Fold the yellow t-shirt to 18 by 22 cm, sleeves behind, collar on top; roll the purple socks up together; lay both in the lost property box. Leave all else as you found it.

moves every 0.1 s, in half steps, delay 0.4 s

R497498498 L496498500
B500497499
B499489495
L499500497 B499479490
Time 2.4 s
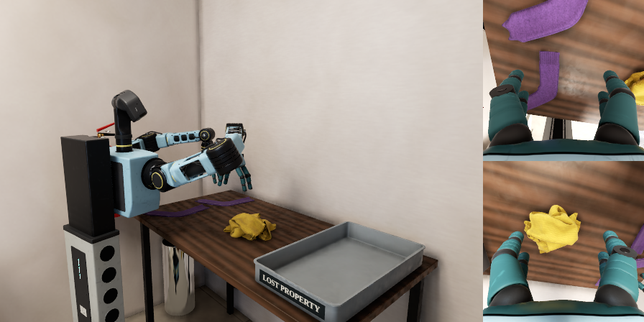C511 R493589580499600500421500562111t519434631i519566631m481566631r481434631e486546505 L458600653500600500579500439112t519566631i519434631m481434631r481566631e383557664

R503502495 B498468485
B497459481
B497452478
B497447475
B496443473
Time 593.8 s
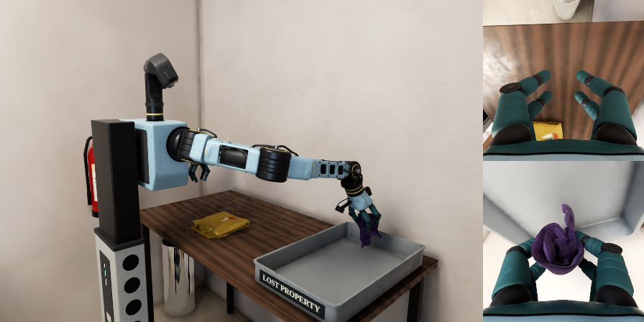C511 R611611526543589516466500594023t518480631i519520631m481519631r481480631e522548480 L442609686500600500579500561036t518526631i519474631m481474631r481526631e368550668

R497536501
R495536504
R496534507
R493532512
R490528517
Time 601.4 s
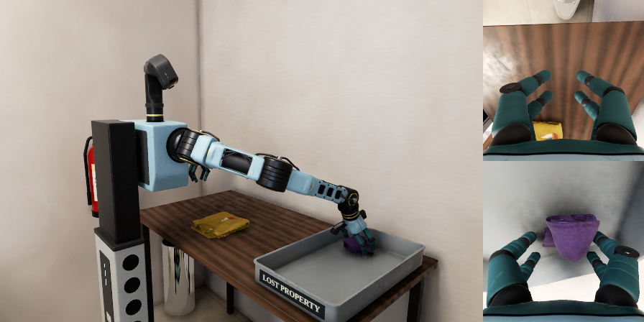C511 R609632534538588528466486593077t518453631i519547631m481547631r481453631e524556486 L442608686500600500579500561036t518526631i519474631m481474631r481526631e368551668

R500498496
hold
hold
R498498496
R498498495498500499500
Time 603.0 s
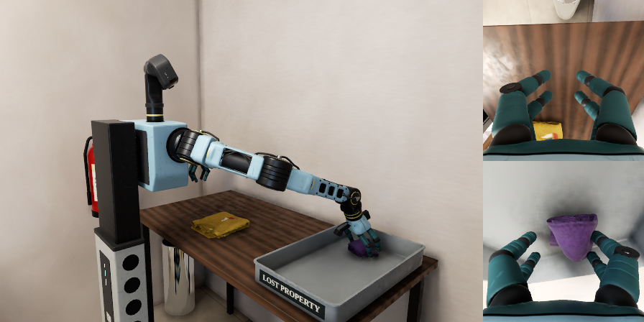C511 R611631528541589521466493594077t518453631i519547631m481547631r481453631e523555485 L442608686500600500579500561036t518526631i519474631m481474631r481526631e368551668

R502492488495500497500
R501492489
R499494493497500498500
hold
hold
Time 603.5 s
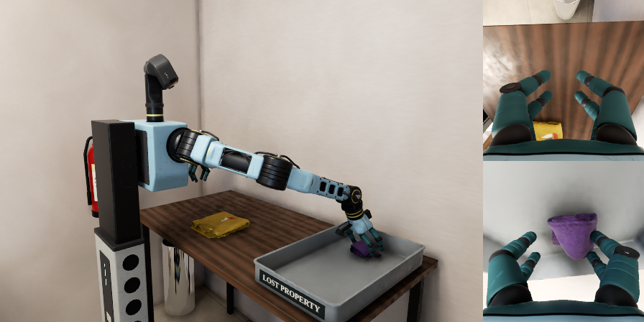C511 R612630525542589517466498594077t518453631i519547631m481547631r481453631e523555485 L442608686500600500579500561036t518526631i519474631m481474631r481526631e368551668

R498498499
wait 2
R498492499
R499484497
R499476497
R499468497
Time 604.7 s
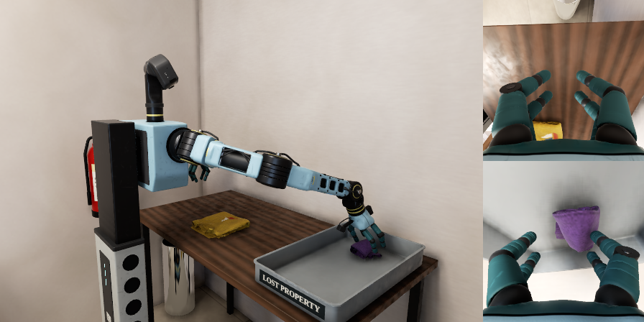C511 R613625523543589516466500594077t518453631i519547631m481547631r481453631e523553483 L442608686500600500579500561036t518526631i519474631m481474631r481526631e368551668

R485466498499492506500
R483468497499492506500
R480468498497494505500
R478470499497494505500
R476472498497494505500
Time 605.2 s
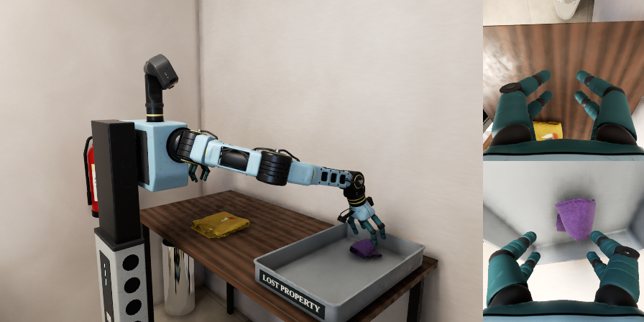C511 R611618523539591516463500593077t518453631i519547631m481547631r481453631e523550481 L442608686500600500579500561036t518526631i519474631m481474631r481526631e368551668

R479478497500494504500
R485484498500496504500
R489490499
hold
hold
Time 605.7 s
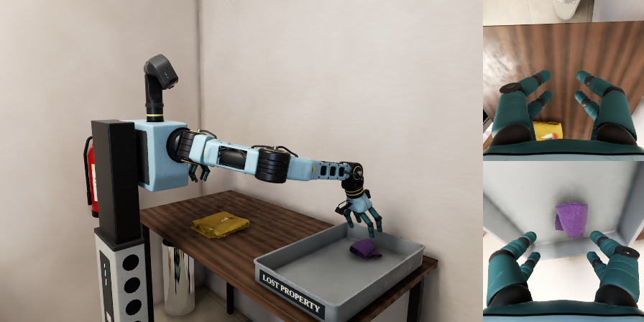C511 R607611523535592516458501591077t518453631i519547631m481547631r481453631e521548478 L442608686500600500579500561036t518526631i519474631m481474631r481526631e368551668

hold
B496499500
B483497500
B468494500
B459492500
B459492500
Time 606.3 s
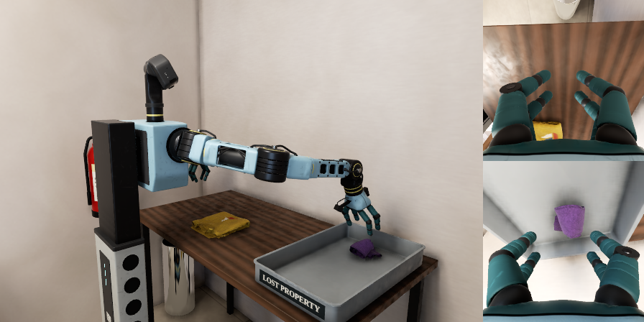C511 R606610522533593516457500590077t518453631i519547631m481547631r481453631e521547477 L442608686500600500579500561036t518526631i519474631m481474631r481526631e368551668

B468494500
B484497500
hold
hold
hold
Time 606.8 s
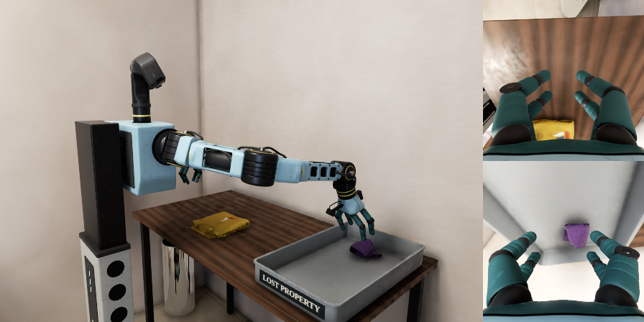C511 R595609509534593516457500590077t518453631i519547631m481547631r481453631e510547464 L431608673500600500579500561036t518526631i519474631m481474631r481526631e357550655

hold
hold
hold
hold
hold
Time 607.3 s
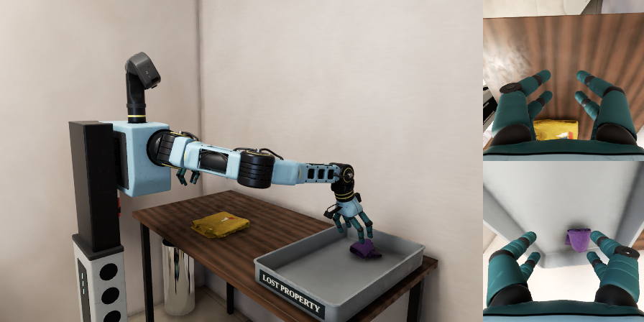C511 R594611508533593516457500590077t518453631i519547631m481547631r481453631e508547462 L430609672499600500579501561036t518526631i519474631m481474631r481526631e355551652

hold
hold
hold
hold
R483492490499502502500t500502500i500498500m500499500r500501500
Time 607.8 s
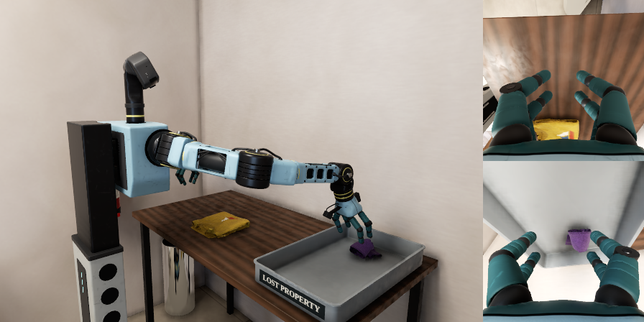C511 R593610507533593516457500590077t518453631i519547631m481547631r481453631e508547462 L430609671500600500579500561036t518526631i519474631m481474631r481526631e355551652

R467486477498506503500t500508500i500489500m500490500r500510500
R445474460499512506500t500503500i500496500m500497500r500503500
R427468447498516508500t500510500i500486499m500486499r500514499
R414464440499516511500t500498500i500503499m500502499r500498499
R411466438498516512500i500504500
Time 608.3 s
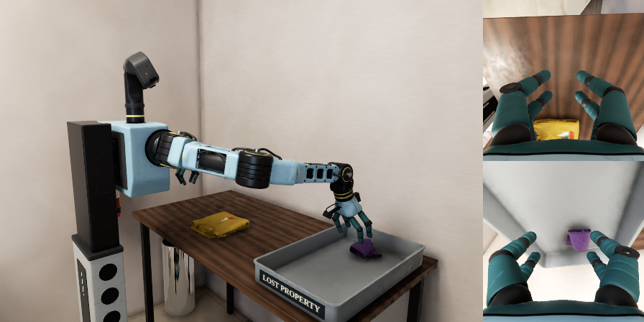C511 R592610506533593516457500590077t518453631i519547631m481547631r481453631e508547461 L429608671500600500579500561036t518526631i519474631m481474631r481526631e355551652

R409470437497518514500
R409476437495518513500m500504500r500496500
R407482436497518514500
R406488435498518512500
R406492435498520512500e427476459
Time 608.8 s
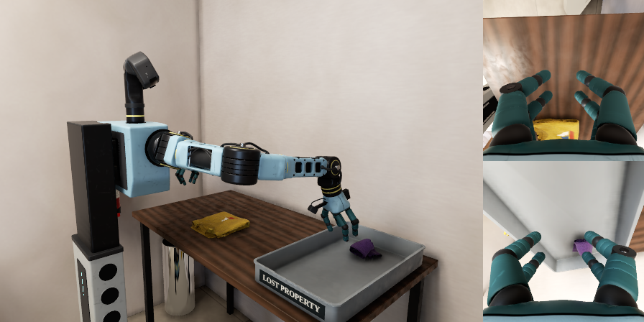C511 R578603495530595511467500594065t518458631i519540631m481540631r481460631e498541448 L429608671500600500579500561036t518526631i519474631m481474631r481526631e355551652

R405496437499522513500
R404498439499522513500
R404500439499522513500
R404500439500522512500
R404500439500522512500
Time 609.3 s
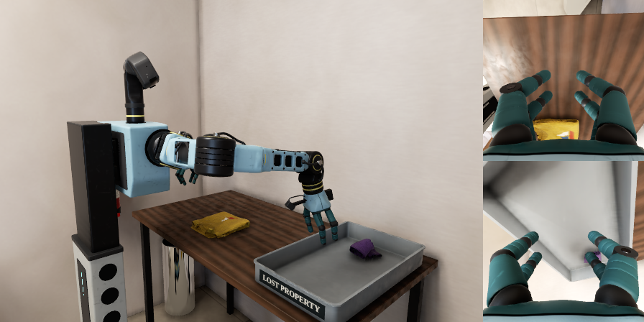C511 R558600481523597504481500598071t518456631i519544631m481544631r481456631e482534436 L429608671500600500579500561036t518526631i519474631m481474631r481526631e355551652

R403500440500520512500e411480486
R405498444500520512500
R421498453501516510500
R442500465500512509500
R466500479
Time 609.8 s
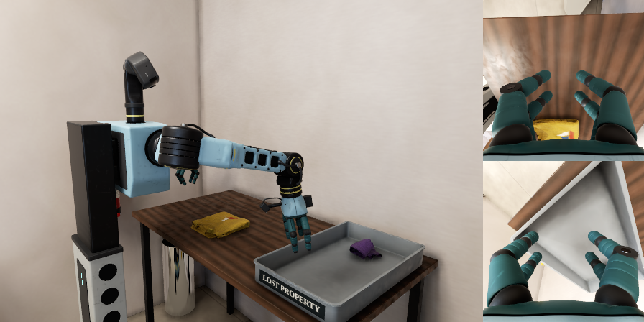C511 R538600467516599501497500600071t518456631i519544631m481544631r481456631e464528430 L429608671500600500579500561036t518526631i519474631m481474631r481526631e355551652

hold
hold
R498500499500502500500
hold
hold
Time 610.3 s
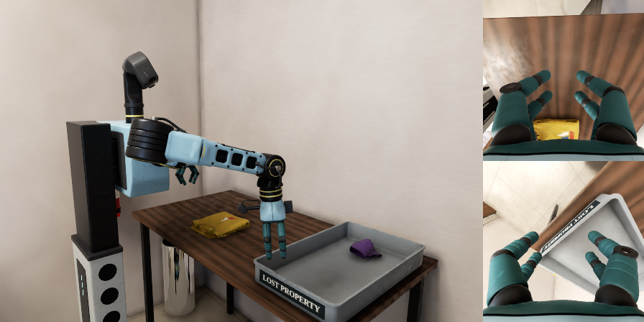C511 R523600458509600499508500600071t518456631i519544631m481544631r481456631e449525429 L429608671500600500579500561036t518526631i519474631m481474631r481526631e355551652

R504498514500494500500 L500498496t500506500i500494500m500494500r500505500
R510498531500486500500 L502500492t500518500i500482500m500482500r500517500
R519498552500478500500 L505500487r500517500
R525500569500472500500 L507500483
R529500579500468500500 L507500479
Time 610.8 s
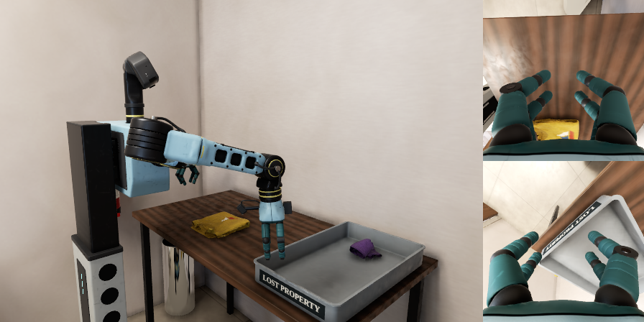C511 R522600457509600499509500600071t518456631i519544631m481544631r481456631e449525429 L429608671500600500579500561036t518526631i519474631m481474631r481526631e355551652

R527500582502466501500e568520506 L508500477
R525498581502466501500e568524509 L509500475500498500500
R521498581502466501500e568522513 L510500474
R519498580500466500500e567522515 L509500473
R517500579500466500500 L509502473
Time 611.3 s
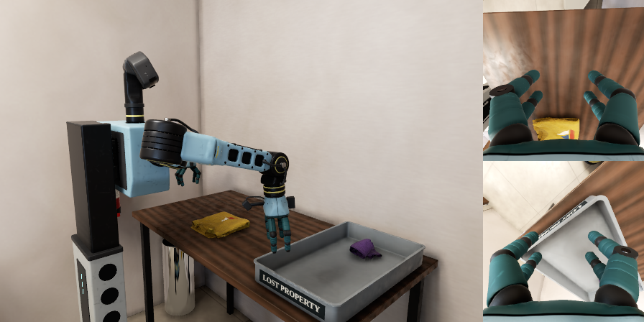C511 R526600469509600500493501600071t518456631i519544631m481544631r481456631e459526429 L431609668500600500579500561070t518544631i519457631m481457631r481543631e356551652

R514498577500466500500 L509500473
R510498575500468500500 L511500472
R507498573500466500500 L511500472
R503498571503466499500 L511502469
R498498568503466499500 L511502469
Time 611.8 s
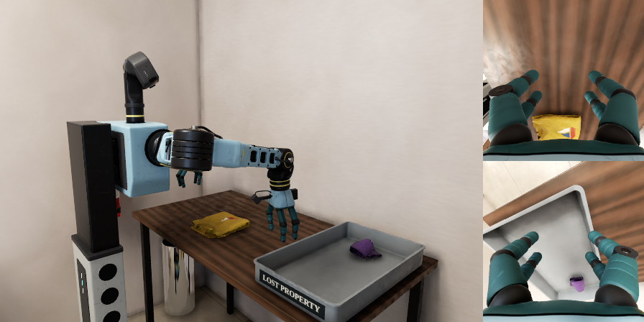C511 R531600487507600502467500595071t518456631i519544631m481544631r481456631e474531433 L433609663500600500578500562071t518544631i519456631m481457631r481544631e357552653

R493498565502466501500 L511502469
R488498562500466500500 L511502469498498499500
R484500560500466500500 L512502467
R479500557500466500500 L513502466499498497500
R476500555503466499500 L513502466
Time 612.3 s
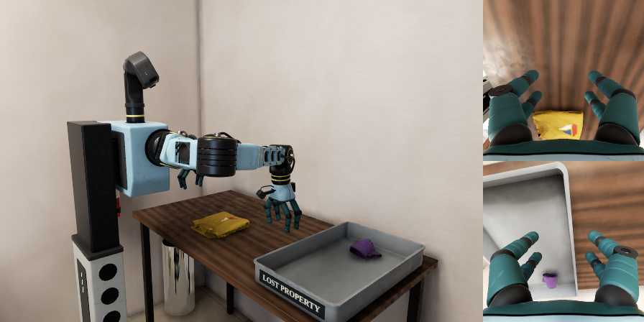C511 R533600503506600504444500583071t518456631i519544631m481544631r481456631e486535438 L436609656500600500578500562071t518544631i519456631m481456631r481544631e360553653

R474502554503468499500 L514502464499500497500
R473502556503468499500 L515502462498500496500
R473504556503466499500 L515504461
R472504558503466499500 L515504461498500496500
R470506557503466499500 L515504458
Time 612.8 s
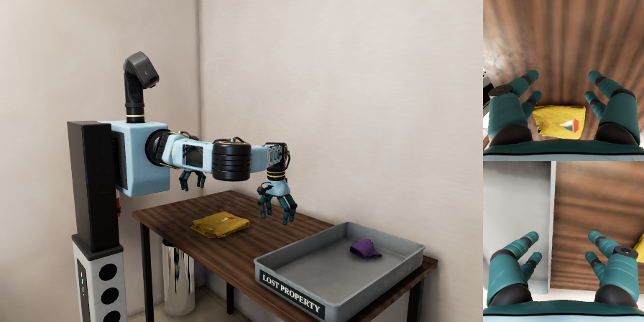C511 R530600516505600505425500566071t518456631i519544631m481544631r481456631e494539444 L439610649501600500578500563071t518544631i519456631m481456631r481544631e362554653

R467506557500466500500 L516504456500500496500
R467508557500466500500 L516504456500498496500
R467508557503466499500 L517504454498498495500
R466510556503466499500 L517504454
R463510557503466499500 L515506453498500496500
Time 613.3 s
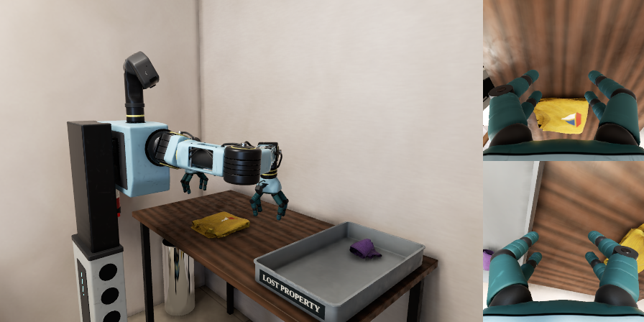C511 R524601529503600508411500545071t518456631i519544631m481544631r481456631e501542451 L443611641503600499578499563071t518544631i519456631m481456631r481544631e366556653

R461512556502466501500 L515506453
R461512556503466499500e526516552 L515506453498500496500
R461514556503468499500 L515508453
R461514556503468499500 L514508455498500496500
R460514555502466501500 L512508454498500496500
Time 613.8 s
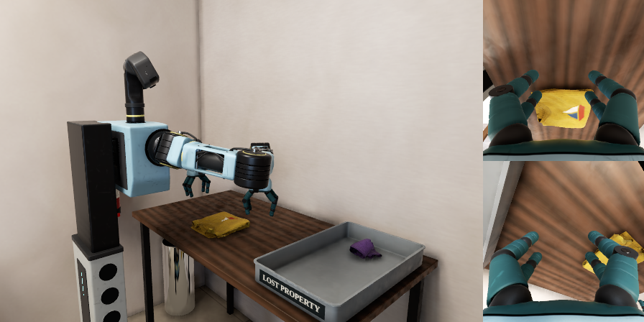C511 R516603542502600509402500520071t518456631i519544631m481544631r481456631e507547460 L448612631506600499577497564071t518544631i519456631m481456631r481544631e371559653

R458514554503466499500 L514508455498500495500
R456516553503466499500 L512510454e526508494
R453518551504466498500 L511510456498500495500
R452520549505468496500 L511512456
R447526546505468496500 L510516458498500495500
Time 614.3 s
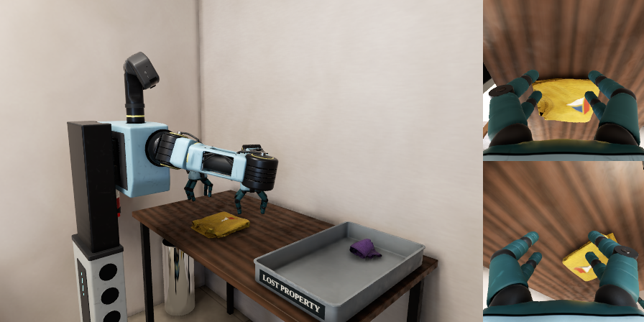C511 R508606554499600510400500495071t518456631i519544631m481544631r481456631e512551472 L451614621508600497577496564071t518544631i519456631m481456631r481544631e376562652

R441532543506468494500 L509520457498500495500
R436536540506466494500 L507522456498500495500
R431540537506466494500 L507526456498500495500
R427544535506468494500 L507528456500500496500
R426548534507468495500 L507530456500500496500
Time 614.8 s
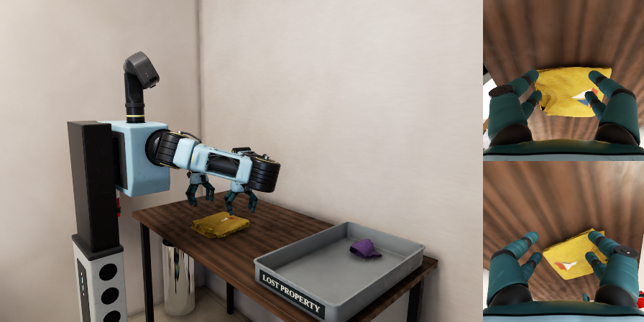C511 R498611565498599511405502470071t518456631i519544631m481544631r481456631e515556484 L455616612511599497577494564071t518544631i519456631m481456631r481544631e382565650

R427546532507468495500 L506530457498500495500
R440538526505474496500 L504524465498500495500
R455528518504482498500 L503516474
R474516509503490499500 L500508484
R487506502
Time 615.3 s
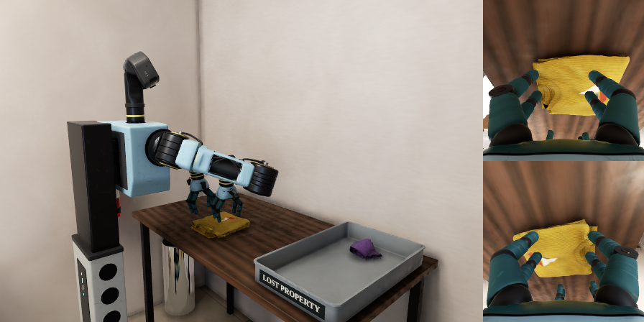C511 R483620574499599515415507447071t518456631i519544631m481544631r481456631e514563495 L457622602514599496576491564072t518544631i519456631m481456631r481544631e386570648

hold
L498500499
hold
hold
hold
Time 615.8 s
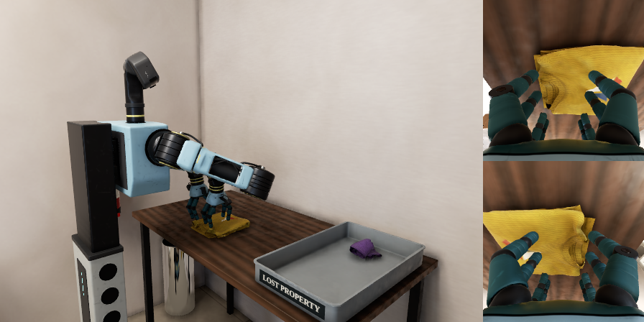C511 R474626578499598517423510437071t518456631i519544631m481544631r481456631e512567501 L458626597517599496576490564072t518544631i519456631m481456631r481544631e388573646

hold
R499500497 L497500501
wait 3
R500504500 L500502500
R499508502 L500508500
R501514503 L502514501501502498500
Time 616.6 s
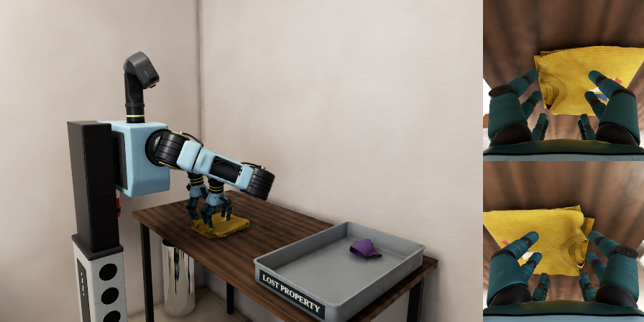C511 R474626577499598518423510436071t518456631i519544631m481544631r481456631e512567501 L458626597517599496576490564072t518544631i519456631m481456631r481544631e387573646

R500518504 L502518501
R500522504 L502520501
R500522504 L502522501
R500518504 L500518500
R501514503 L500512500
L500506500
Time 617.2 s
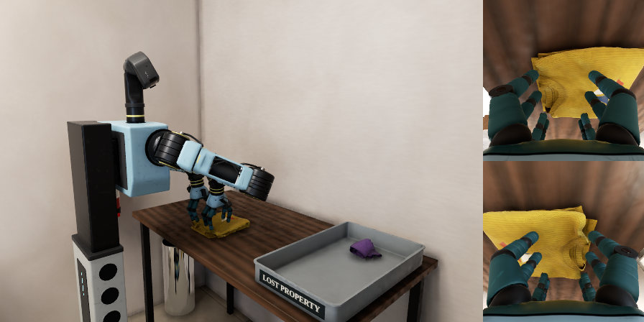C511 R475629578499598517424510436071t518456631i519544631m481544631r481456631e512568501 L458629598517598496577489563072t518544631i519456631m481456631r481544631e387573646

hold
hold
hold
R498498499498498499500
R498500499 L499500497
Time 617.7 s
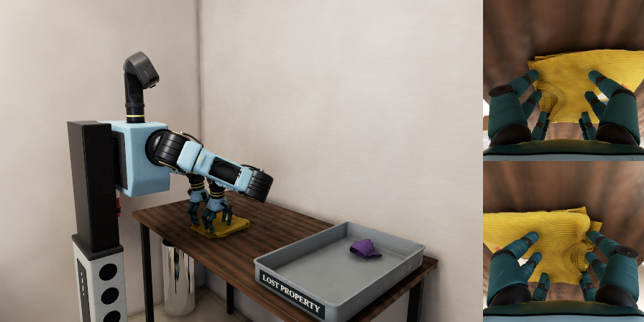C511 R475632579499598517423510436071t518456631i519544631m481544631r481456631e511569502 L459632598517598496577489563072t518544631i519456631m481456631r481544631e387574645

R498504499 L499504497
R498506499 L498506499
R498506499 L498506499
R500506500 L498506499
R500508500 L498508499
R498508499 L498508499
R498508499501500498500 L498508499
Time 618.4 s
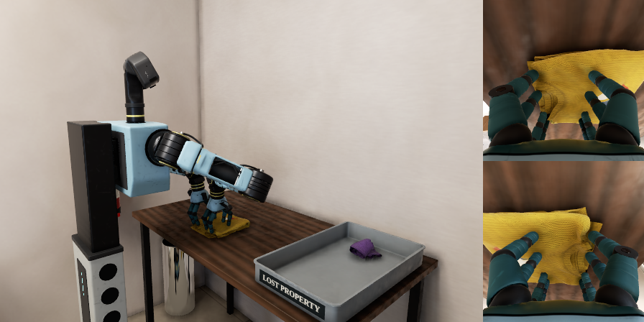C511 R475633579499599517424510436071t518456631i519544631m481544631r481456631e511569503 L459633598517598496577489563072t518544631i519456631m481456631r481544631e387575645

R498506499 L499506497
R498506499 L499506497
R498506499 L498506499502498501500
R499508497 L498508499
R499508497 L498508499
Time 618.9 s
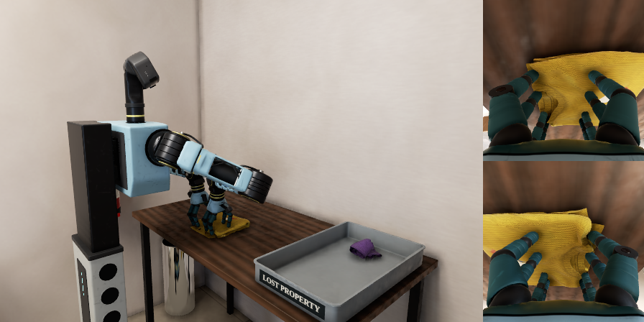C511 R475635579499599517424510436071t518456631i519544631m481544631r481456631e510570503 L459635598517598496577489563072t518544631i519456631m481456631r481544631e387575644

R499508497 L499508497
R498506499 L499506497
hold
R498498499 L498498499i500499500
Ri500501500
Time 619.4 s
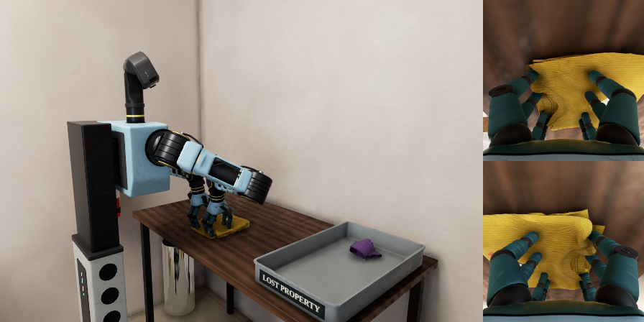C511 R475636579500599517424511436071t518456631i519544631m481544631r481456631e510571503 L459636598517599497576489564072t518544631i519456631m481456631r481544631e387576644

hold
Rt501499500
Li500499500
hold
Li500498500
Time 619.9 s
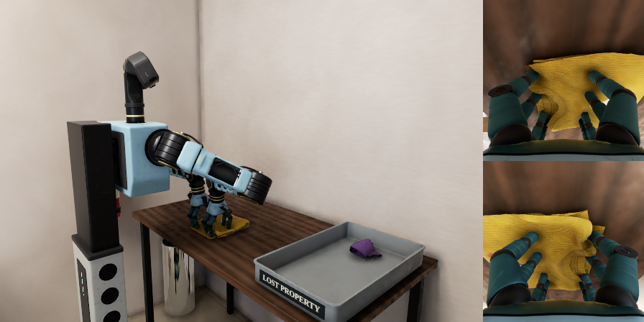C511 R475637579500599517424511436071t518456631i519543631m481544631r481456631e510571503 L459636598516599497576490564071t518544631i519457631m481456631r481544631e387576644

R500502500t500500501 L498502499
hold
R498504499
R498504499t499500500 L499502497
hold
hold
R500502500 L500502500
hold
hold
Rt500501499
Li500499501
hold
R498502499
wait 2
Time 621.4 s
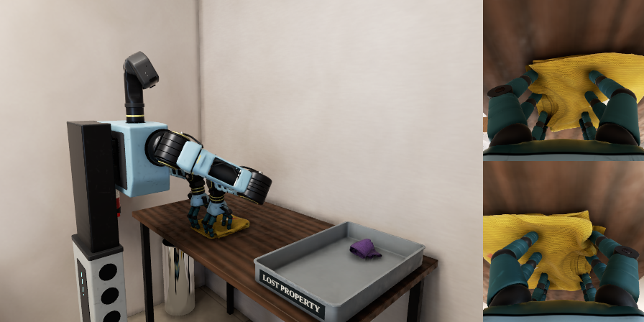C511 R475637579500599517424511436071t518456631i519544631m481544631r481456631e510571503 L459637598516599497576490564072t518544631i519456631m481456631r481544631e387576644

Rt501500500 L498504499
R498504499499500502500 L498504499498500499500
R500504500498500503500 L500504500497500501500
Rt500499501 L500504500496500502500i500499500
R500504500498500503500
R500504500498500503500 L500504500498500503500
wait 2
Ri500501500 L500502500498500499500
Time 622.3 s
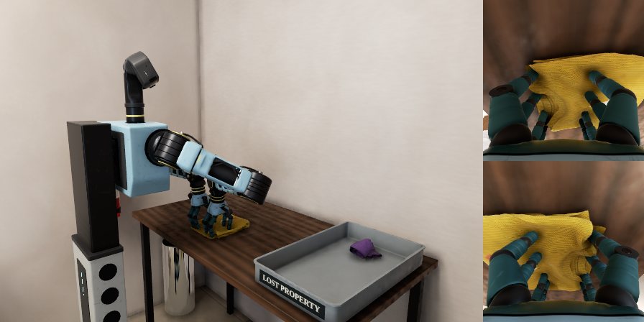C511 R475637579498599515424509435072t519456631i519544631m481544631r481456631e510571503 L459637598515599495576492564072t518544631i519456631m481456631r481544631e388576644

Li500499500
hold
Rt499500500
R498504499499500502500 Lt501499500
hold
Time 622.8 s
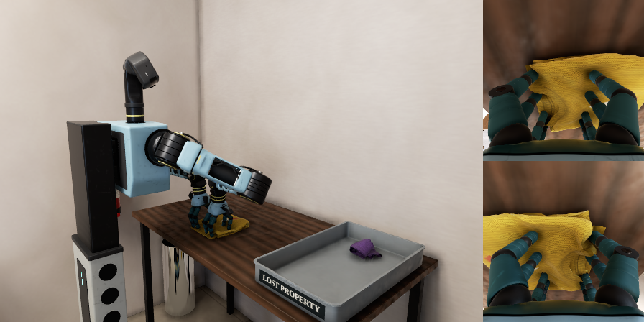C511 R475637579497599515424507435072t519456631i519544631m481544631r481456631e510571503 L459637598513599494576494564072t518544631i519456631m481456631r481544631e388576644

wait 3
Ri500501501r500500501
Rt501500500
Lt499500500
Rt501501500
Rt500512500i500490500m500488500r500511500 L498502496t500488500i500511500m500512500r500489500
R498504496r500510499 L496502495t500488500i500512500
R494504494t500512500i500490499m500488500r500510499 L494502494501500498500t500488500i500512500m500512500r500489500
R492504493501502498500t500505500i500491499m500495500r500504499 L494504494t500497500i500505500m500505500r500496500
R492504493t500505500i500495500m500496500r500505500 L494502494t500490498i500515497m500514497r500485497
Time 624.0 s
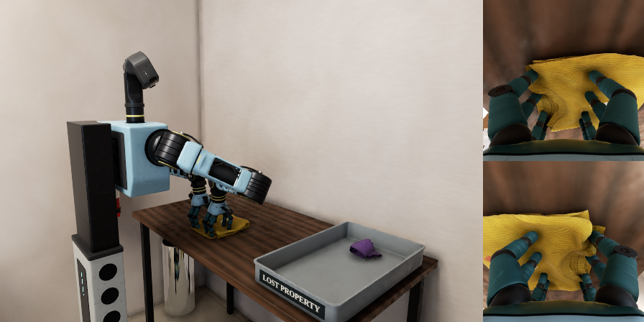C511 R475637579496599514424507435072t519456631i519544632m481544631r481456632e510571504 L459637598513599493576494564072t519544631i519456631m481456631r481544631e388576644

R492504493t500502500i500499500m500499500r500501500 L494502494t500483496i500524494m500523494r500476494
R492502493502500501500t500507499i500491499m500490498r500510499 L494502494501500498500t500481495i500526493m500525492r500474492
R492504493t500514497i500482496m500480495r500519496 L494502494t500486497i500517496m500517495r500483495
R492504493t500519496i500475493m500474492r500526493 L493502496t500494500i500506499m500506499r500493499
R492504493501500498500t500516497i500480494m500480494 L493502496t500498502i500500502m500500502r500499502
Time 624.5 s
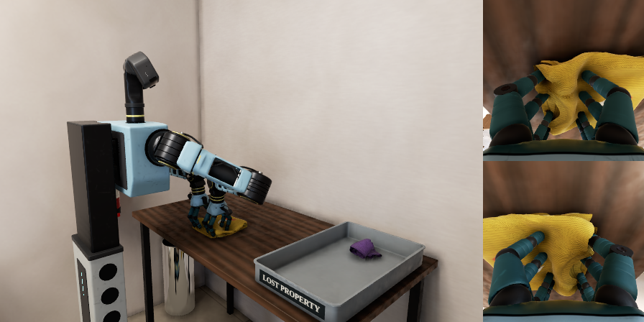C511 R474637579498599515424508436051t519465631i519533631m481532631r481465631e510571503 L458637597514599494576493564049t519533631i519467631m481469631r481532631e387576644

R492502493t500509499i500491498m500491498r500510498 L493502496t500500502i500498502m500498503r500501502
R492504493t500504501i500499502m500498502r500502501 L494504494i500498502m500498502
Rt500501501i500502503m500500502r500500502 L494504494i500498501m500498502r500501501
R495504497500500500500t500501501i500503502m500501502r500499502 L496504495500500500500i500498501m500498501r500501501
Rm500501501r500499501 L497504498t500499501i500498501m500498501r500502501
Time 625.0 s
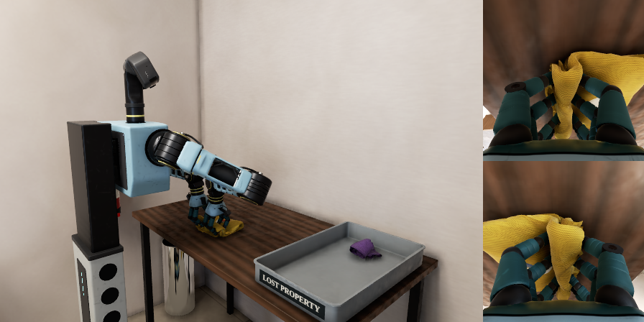C511 R473638578498599516424509436016t519480628i519513627m481512626r481486627e510571502 L457637596515599494576492564016t518518629i519486628m481487627r481514628e387577644

Rt500501501i500502501m500502501r500499501 L497506498500500500500i500498501m500498501
Ri500502501m500502501r500498501 Lt500500501
Rt500500501i500502501m500502501 Lt500499500
Ri500502501 L498504499
Rt500501500
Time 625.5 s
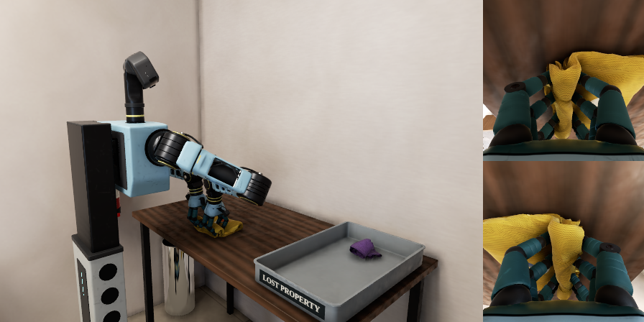C511 R472638577499599516424510436018t519481630i519515629m481513629r481484630e510572502 L456637596515599495576491564021t518519630i519482630m481484630r481517630e386577644

Rr500499500 Lr500501500
Rt500503499i500497499m500497499r500503499 Lt500497499i500503499m500503499r500497499
R498504496t500509497i500489496m500489496r500511496 L497504498500500500500t500491497i500511496m500511496r500489496
R496504495502500501500t500514495i500481492m500481492r500519492 Lt500486495i500520492m500519492r500481492
R494504494503500499500t500515495i500480491m500480490r500520491 L495502497501500498500t500485494i500521491m500520490r500479491
Rt500513496i500483492m500482491 Li500518492m500518492
R494502494501500498500 L495504497501500498500
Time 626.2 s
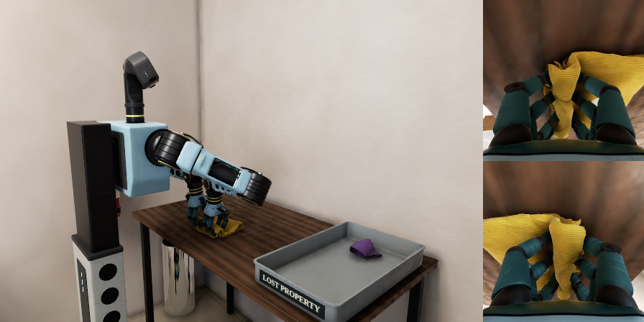C511 R472637577499599516424510436020t519481630i519517630m481515630r481483630e510572502 L456637595515599495576491564021t518519630i519481630m481483630r481517630e387577644

R496504495501500498500m500482492r500518492 L497504498501500498500t500488496
Ri500484493
Li500517493r500482492
Rt500512495m500482491
Rt500513495i500483492 Lm500517492
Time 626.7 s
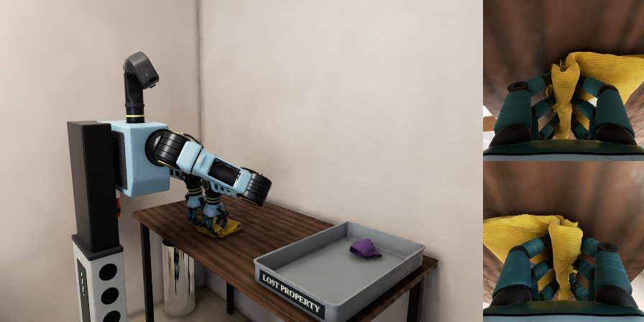C511 R472637577500598518424512436008t519486629i519511628m481510628r481488629e510572502 L456637595517599496576490564010t518514629i519487628m481489628r481513629e386577644

Rr500519491 Li500518492r500481492
hold
hold
Lt500487495
Lm500518491
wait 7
R498500496 L498500499
R498496496 L498496499
R499490497 L498490499
R498484499499502502500 L497484501501500498500r500481491
R500480500m500481491 L497480501
R500478500 L500480500
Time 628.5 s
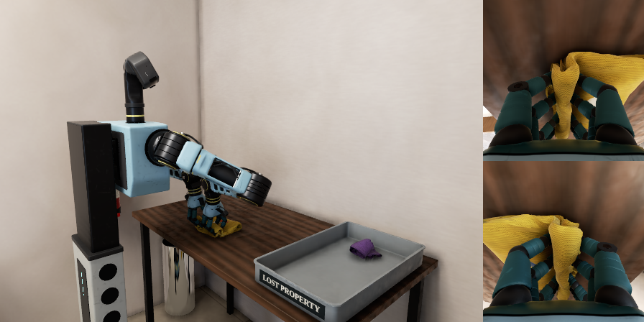C511 R471637576501598518424513436008t519486629i519510628m481510629r481488629e510572501 L456637595517598496576489564010t518513629i519487629m481489629r481512629e386577644

R500478500 L500480500
R500478500 L502480501
R502478501 L503478502
R503478502 L503478502
R503480502 L503478502i500519492
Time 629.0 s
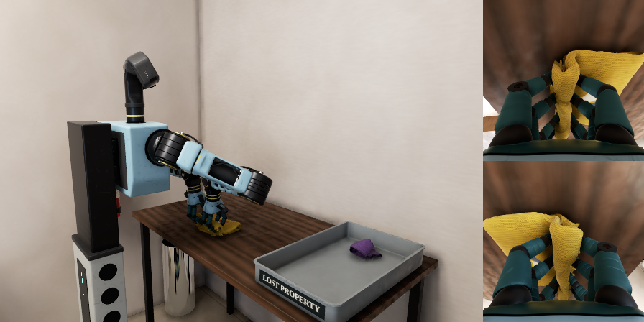C511 R471634577500598518424512436007t519487629i519510628m481510629r481488629e510571501 L456634595518598497576488564009t518513629i519487629m481489629r481512629e386576644

R503480502 L503480502
R503484502 L503484502
R503488502 L502488501m500519491
Lt500487495i500519491
hold
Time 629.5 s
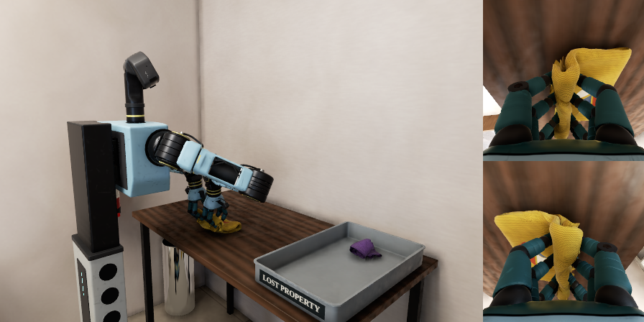C511 R472629577500598518424512436007t519487629i519510628m481509629r481488629e511569502 L457629596518598497576488564009t518513629i519487629m481489629r481512629e387575645

R498498499
Lr500480491
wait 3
Lr500480490
L499498502
R502492501 L501492503
R505482503 L504482505
R509470508502500501500 L508472507
R513462510501500503500 L513464510
